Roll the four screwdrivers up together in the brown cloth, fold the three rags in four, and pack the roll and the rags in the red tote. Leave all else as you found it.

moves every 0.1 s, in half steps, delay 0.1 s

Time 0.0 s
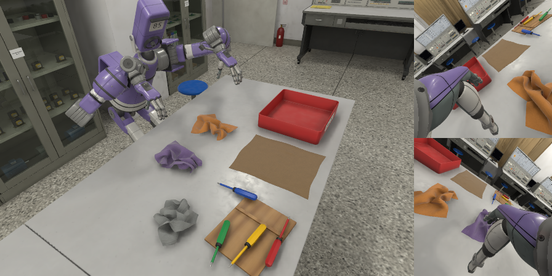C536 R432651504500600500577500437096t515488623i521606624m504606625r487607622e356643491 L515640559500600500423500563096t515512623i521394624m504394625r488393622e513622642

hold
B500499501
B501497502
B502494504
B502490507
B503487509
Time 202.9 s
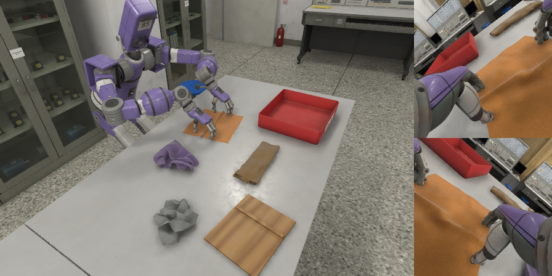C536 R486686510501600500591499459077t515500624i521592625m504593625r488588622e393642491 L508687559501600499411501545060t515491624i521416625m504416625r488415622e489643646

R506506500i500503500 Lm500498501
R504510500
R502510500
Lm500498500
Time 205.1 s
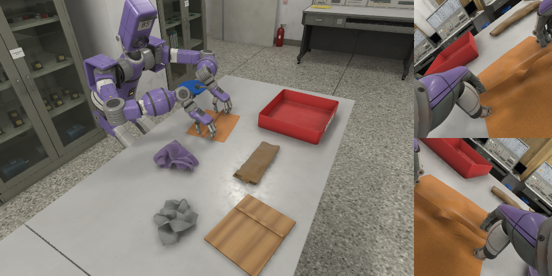C536 R487687510501600500591499459047t515514624i521574625m504577625r488575622e394643492 L508687559500600500411500545029t515478624i521435625m504432625r487438622e489643646

Rt500505501i500495500m500496501r500495500 Lt500495500i500505500m500505500r500506500
Rt500505500i500495500m500496500r500495500 Lt500494500i500506500m500505500r500506500
Rt500506500i500495500m500495500r500495500 Lt500494500i500506500m500505500r500506500
Rt500506500i500495500m500495500r500495500 Lt500494500i500506500m500505500r500506500
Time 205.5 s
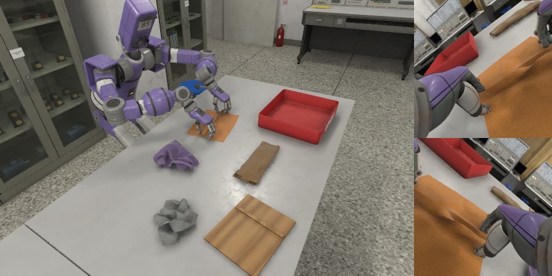C536 R487687510501600500591499459039t515517625i521569625m504573625r488569622e394643492 L508687559500600500411500545020t515474625i521440626m504438625r487444622e489643646

Rt500506500i500495500m500495500r500495500 Lt500494500i500506500m500505500r500506500
Rt500506500i500495500m500495500r500495500 Lt500494500i500506500m500505500r500505499
Rt501506500i500495500m500495500r500495500 Lt500493500i500507499m500505500
Rt501506500i500495500m500495500r500495500 Lt500492499i500507498m500505500
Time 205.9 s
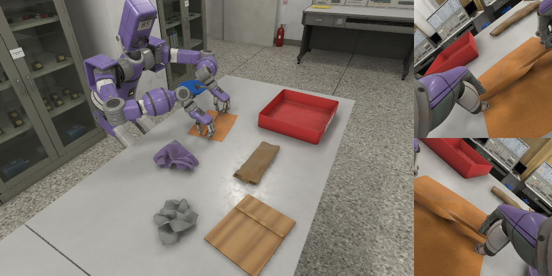C536 R487687510501600500591499459028t514521625i521562625m504567625r488563622e394643492 L508687559500600499411500545008t515468625i521447626m504444625r487452622e489643646

Rt501507500i500495500m500495500r500494500 Lt501492499m500505500
Rt500507500i500495500m500495500r500494500 Lt501497499i500503499m500505500
Rt500507500i500494500m500495500r500494500 Li500501500m500506500
Rt500507500i500494500m500495500r500494500 Lt501486496i499506498m500502498
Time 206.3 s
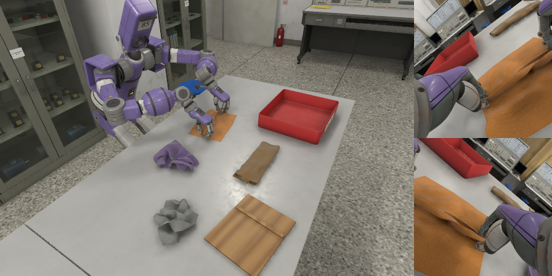C536 R487687510501600500591499459015t515528625i521556626m504560625r488555622e394643492 L508687559500600500411500545001t515467625i521451625m504450626r487453621e489643646

Rt500503499i500493499m500495500r500494500 Lt502477493i499511496m500504497
Ri500492498m500494500r500494499 Lt503469488i498516493m501505496
Ri500496499m500494500
Rm500494499 Lm501507497
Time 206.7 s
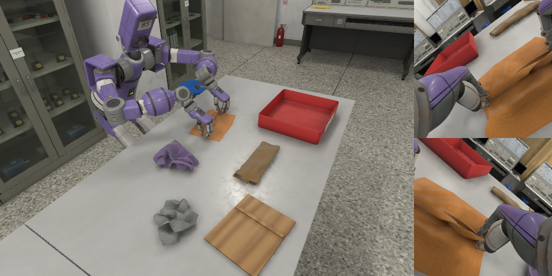C536 R487687510501600500591499459012t514527625i522553626m504555626r487549622e394643492 L508687559500600500411500545000t514463625i522451625m504451625r487453621e489643646

Ri499498499m500493499
Rt502513497i499492497m501497498
Rt502523494i498486495m501495497
Rt503530490i498482493m501494496
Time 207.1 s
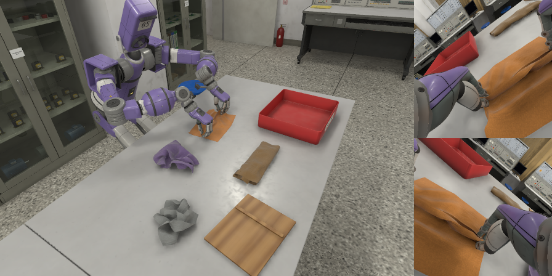C536 R487687510501600500591499459007t515528625i521551626m504549626r487547621e394643492 L508687559500600500411500545000t514463625i522451625m505451625r487453621e489643646

hold
Rt502526490i499484493m500493497
hold
Rm501493497
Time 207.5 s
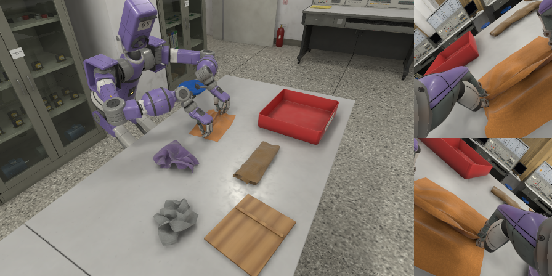C536 R487687510501600500591499459001t516533624i520548625m503549625r487547621e394643492 L508687559500600499411500545000t514463625i522451625m505451625r487453621e489643646

Rt503527490m502493497
Ri499484492
hold
Rm500492496
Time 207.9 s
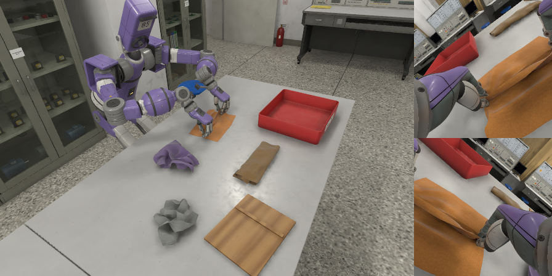C536 R487687510501600500591499459001t516534624i521549625m505549625r487547621e394643492 L508687559500600499411500545000t514463625i522451625m505451625r487453621e489643646

Ri497483492
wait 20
R500506498 L500504500
R500504498
hold
L500502500
R498504498
hold
hold
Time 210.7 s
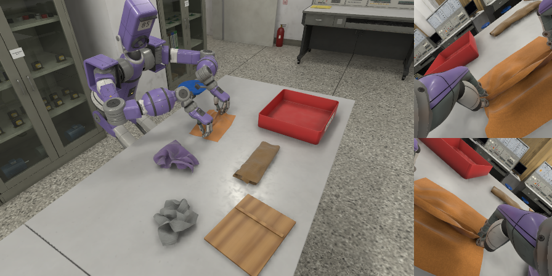C536 R487687510501600500591499459000t516534624i521550625m504549625r487547621e394643492 L508687559500600500411500545000t514463625i522451625m505451625r487453621e489643646

R500494498 L500492500500498500500
R500484498500498502500 L502482500500496500500
R500472498 L502472500500494500500
R500468498e502478498 L500470502500494500500i497516492
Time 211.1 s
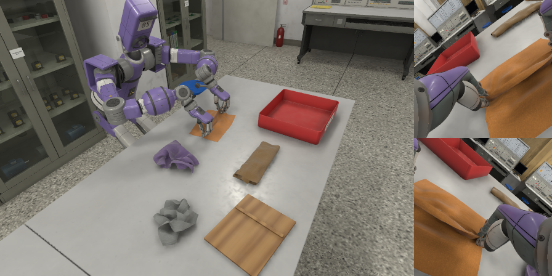C536 R487684510500600500592500460000t516534624i521550625m504549626r487547621e394642491 L508683559500600500409500542000t515462625i522451625m505451625r487453621e489642646

R504468498500496500500 L500468502500494500500
R508468498500494500500 L500466504500492500500
R516462501500490500500 L500462506502486500500
R524460501500484500500 L500460508502482500500e501474488
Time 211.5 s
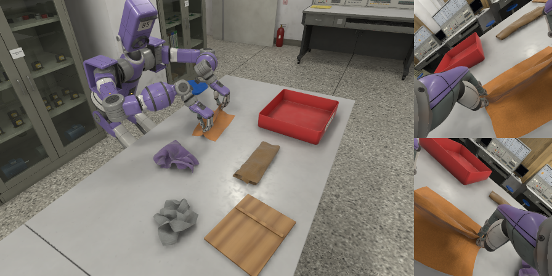C536 R488677510500600500593500464000t516534624i521550625m504549626r487547621e395638492 L507677560500600500407500537000t514461625i522450626m505451625r487453621e489639644

R534456500500480500500 L499456510500478500500e501470488
R540456500500476500500 L499458512500478500500
R544462502500474500500 L497462514500476500500
R546466504500474498500 L499466514500474500500
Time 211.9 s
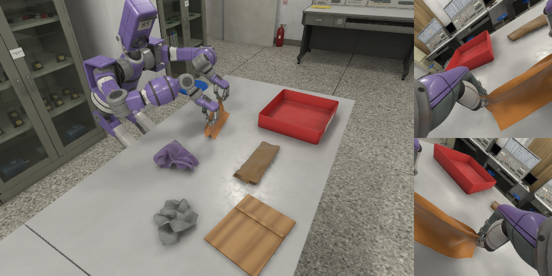C536 R495669510500600500597500477000t516534624i521550625m504549626r487547621e399635494 L507669562500600500403500523000t514461625i522450626m505451625r487453621e490635643

R550474506500474496500 L499474512500472498500
R552482509500472496500 L499482510500470496500e499476484
R554488511500470496500 L499488510500470496500e499468488
R557488513500468496500 L499490512502470496500e497462486
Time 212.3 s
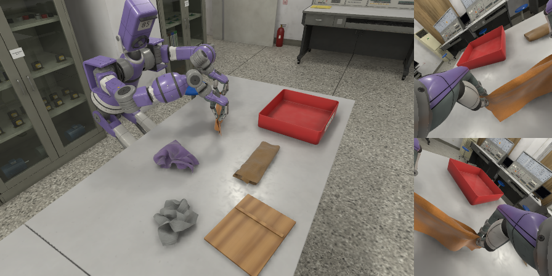C536 R507664512502600501600498499000t516534624i521550625m504549626r487547621e410632501 L507663565502600500400502500000t515461625i522450626m505451625r487453621e489629639

R557490513498470496500 L499490512502470496500e495462482
R553490513498472494500 L501490510500472496500e495466484
R544494510498476496500 L500492508500476498500e495472486
R532496506500482498500 L500494506500482498500e496480492
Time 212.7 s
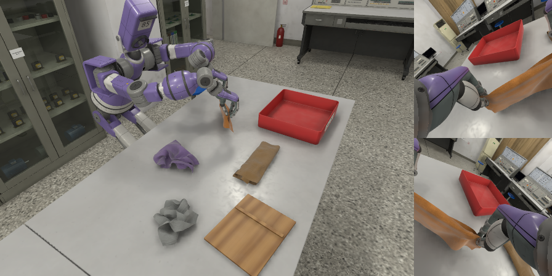C536 R518662515504600501598496520000t517534624i521550625m504549626r487547621e421630511 L507662567505600501402505480000t515461625i522450626m505451625r487453621e488622636

R518496503
hold
R500496498498500498500
hold
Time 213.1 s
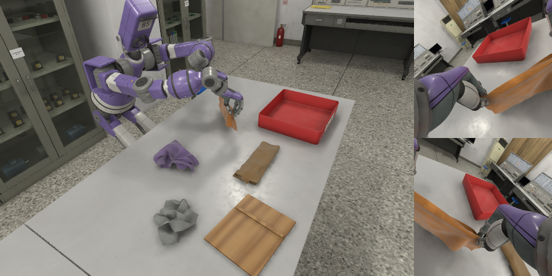C536 R520661515505600501597495524000t517534624i521550625m504549626r487547621e423630514 L507661567505600501403505477000t515461625i522450626m505451625r487453621e488621636

hold
hold
hold
R500500498
